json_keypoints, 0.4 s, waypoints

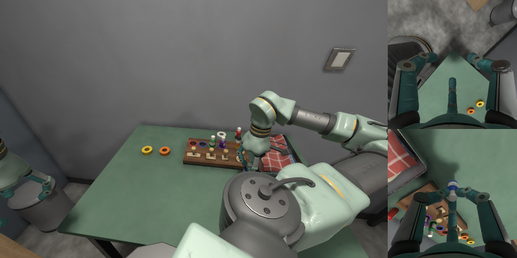R 78 -519 104, -1 0 -100, 61 79 -1, 13, tips 0 -14 146, 13 8 146, -13 7 146. L 532 -41 183, 16 13 -98, 98 6 17, 67, tips 0 41 146, 36 -21 147, -36 -21 146. Base. Head -60 34. Camera 67 -80 534, 41 -71 -57, -87 -50 0
{"right": {"points": [78.6, -518.9, 224.0, 67.4, -532.4, 104.1, 87.9, -506.1, 103.9], "thumb": [0.0, -14.4, 146.2], "index": [12.9, 7.7, 145.9], "middle": [-12.6, 7.5, 145.8]}, "left": {"points": [513.7, -57.3, 300.5, 575.1, -38.7, 190.2, 489.8, -44.0, 175.9], "thumb": [0.0, 41.2, 146.3], "index": [35.7, -20.7, 146.9], "middle": [-36.0, -20.6, 146.3]}, "base": [0.0, 0.0, 0.000], "head": [-1.052, 0.601]}

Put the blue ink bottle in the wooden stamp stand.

{"right": {"points": [119.2, -528.6, 280.1, 112.0, -536.8, 160.2, 124.3, -521.0, 160.0], "thumb": [0.0, -4.8, 141.7], "index": [-0.3, 0.1, 138.6], "middle": [-1.2, 0.5, 139.2]}, "left": {"points": [513.5, -57.3, 300.6, 575.2, -38.7, 190.4, 489.5, -44.0, 175.9], "thumb": [0.0, 41.9, 146.3], "index": [35.8, -20.9, 146.8], "middle": [-36.1, -20.8, 146.3]}}
